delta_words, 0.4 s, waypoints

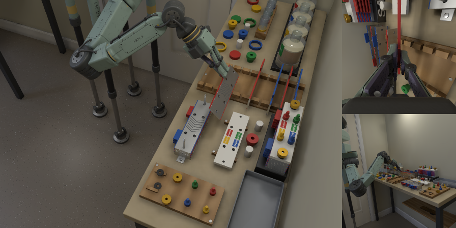R 163 766 789, 65 71 -28, -65 71 28, 4. Base. Camera 889, -1 78 62, 100 1 0

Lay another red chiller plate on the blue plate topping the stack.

R left 70 down 8 near 54 tipnear 10 tipright 23 close 4 B500500500
